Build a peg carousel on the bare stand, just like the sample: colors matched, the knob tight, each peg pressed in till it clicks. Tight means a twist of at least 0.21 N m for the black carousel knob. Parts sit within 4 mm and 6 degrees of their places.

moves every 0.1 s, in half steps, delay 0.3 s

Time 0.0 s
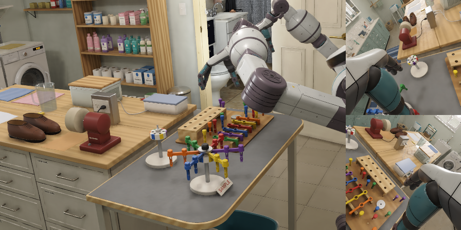C521 R599644841500600500402500518119t521486652i530630654m506630655e706668830 L534646711500600500598500482119t521514652i530370654m506370654e556619593

hold
R500498500 L500496500
R500490500e497494501 L500490500e493510507
R501480498e497484501 L503480499e488516511
R501470498e500474500 L503472499e489508512
R500462500e497468501 L500462500e491498513
R500452500e497460501 L502452501e495488514
R500448500e494456501 L502448501499500502500e495486514
R500454500500500500500e497458501 L502452501e498482513
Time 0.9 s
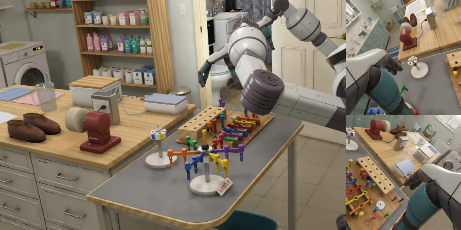C521 R599641841500600500402500518119t521486652i530630654m506630655e706665830 L534642711500600501598500482119t521514652i530370654m506370654e554621595

R500458500e500462500 L500458500e500478507
R500466500e503464499 L500466500e499478504
R500458500e503458499 L500458500e501474506
R500452500e501454498 L500454500e502472508
R500458500e503458499 L500458500e501472506
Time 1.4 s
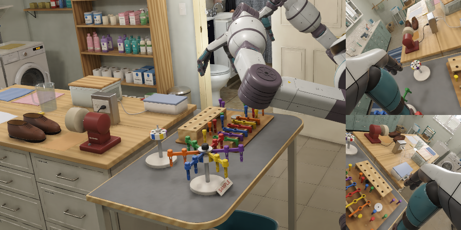C521 R599628841499600500402499518119t521486652i530630654m506630655e705654831 L534629711499600500598501482119t521514652i530370654m506370654e554617598

R500456500e503456499 L502456501e501472506
R500452500e503452499 L500452500e504466505
R501456498e504456498 L500456500e504468505
R501462498e506460499 L501460498e503472502
R500458500501500503500e506460499 L502458501e503470502
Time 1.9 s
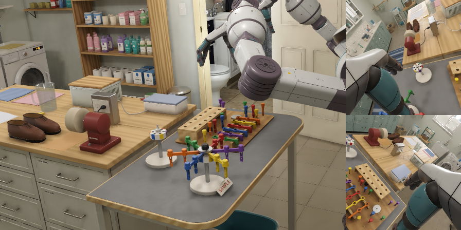C521 R599617841499600501402499518119t521486652i530630654m506630655e705643830 L534618711499600500598501482119t521514652i530370654m506370654e554610600

R500456500e506456499 L500456500e505466503
R502454501e506452499 L500454500e505466503
R501456498e506450499 L503456499501500503500e506466502
R501456498e508452498 L503456499e508464503
R501458498e508450498 L503456499e508466503
